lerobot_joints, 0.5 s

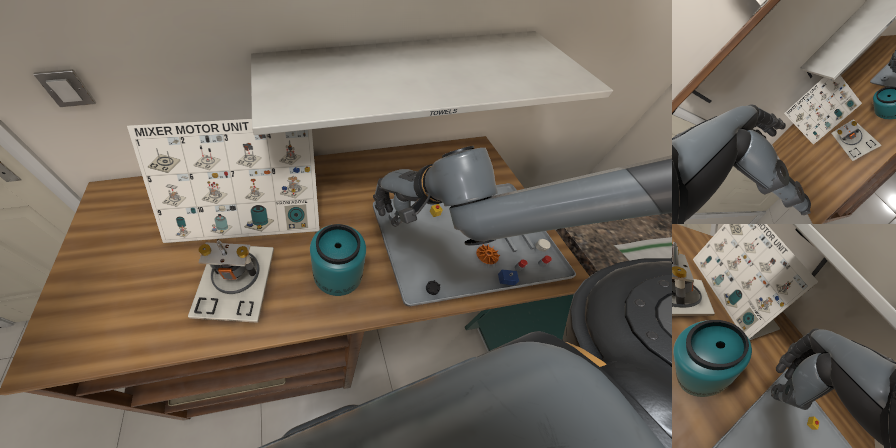R joints 73 104 -112 140 20 -34 81, 451 -265 1090, 0 0 -100, 98 18 0, 18, tips 17 30 124, 25 64 125, 6 64 125, -13 40 67. L joints 16 88 43 124 110 -104 25, 390 328 1486, 0 1 -100, -94 35 0, 96, tips 17 13 122, 29 -106 123, 6 -107 125, -18 -107 121. Torso joints 844. Base. Head -20 54. Camera 119 -25 1589, 56 -20 -80, -34 -94 0
{"right_j1.pos": 73.2, "right_j2.pos": 104.2, "right_j3.pos": -112.1, "right_j4.pos": 140.4, "right_j5.pos": 19.7, "right_j6.pos": -34.0, "right_j7.pos": 81.3, "right_grip.pos": 19, "right_thumb_x.pos": 16.6, "right_thumb_y.pos": 29.7, "right_thumb_z.pos": 124.1, "right_index_x.pos": 25.1, "right_index_y.pos": 64.4, "right_index_z.pos": 124.9, "right_middle_x.pos": 5.6, "right_middle_y.pos": 64.0, "right_middle_z.pos": 124.6, "right_ring_x.pos": -13.1, "right_ring_y.pos": 40.2, "right_ring_z.pos": 66.6, "left_j1.pos": 16.4, "left_j2.pos": 88.2, "left_j3.pos": 42.7, "left_j4.pos": 124.2, "left_j5.pos": 109.5, "left_j6.pos": -103.7, "left_j7.pos": 25.3, "left_grip.pos": 100, "left_thumb_x.pos": 16.9, "left_thumb_y.pos": 12.7, "left_thumb_z.pos": 121.9, "left_index_x.pos": 29.1, "left_index_y.pos": -106.0, "left_index_z.pos": 123.5, "left_middle_x.pos": 5.6, "left_middle_y.pos": -106.9, "left_middle_z.pos": 124.6, "left_ring_x.pos": -18.0, "left_ring_y.pos": -107.0, "left_ring_z.pos": 121.0, "t1.pos": 843.6, "forward.pos": 0.0, "left.pos": 0.0, "turn_left.pos": 0.0, "pan.pos": -19.7, "tilt.pos": 53.6}

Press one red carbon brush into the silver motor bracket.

{"right_j1.pos": 61.6, "right_j2.pos": 120.7, "right_j3.pos": -109.5, "right_j4.pos": 137.3, "right_j5.pos": 32.3, "right_j6.pos": -10.4, "right_j7.pos": 50.7, "right_grip.pos": 19, "right_thumb_x.pos": 16.6, "right_thumb_y.pos": 29.5, "right_thumb_z.pos": 124.1, "right_index_x.pos": 24.7, "right_index_y.pos": 64.6, "right_index_z.pos": 125.0, "right_middle_x.pos": 5.6, "right_middle_y.pos": 64.2, "right_middle_z.pos": 124.7, "right_ring_x.pos": -13.1, "right_ring_y.pos": 40.2, "right_ring_z.pos": 66.4, "left_j1.pos": 16.4, "left_j2.pos": 88.3, "left_j3.pos": 42.5, "left_j4.pos": 124.1, "left_j5.pos": 109.4, "left_j6.pos": -103.6, "left_j7.pos": 25.2, "left_grip.pos": 100, "left_thumb_x.pos": 16.9, "left_thumb_y.pos": 12.7, "left_thumb_z.pos": 121.9, "left_index_x.pos": 29.1, "left_index_y.pos": -106.0, "left_index_z.pos": 123.5, "left_middle_x.pos": 5.6, "left_middle_y.pos": -106.9, "left_middle_z.pos": 124.6, "left_ring_x.pos": -18.0, "left_ring_y.pos": -107.0, "left_ring_z.pos": 121.0, "t1.pos": 843.6, "forward.pos": 0.0, "left.pos": 0.0, "turn_left.pos": 0.0, "pan.pos": -19.7, "tilt.pos": 53.5}
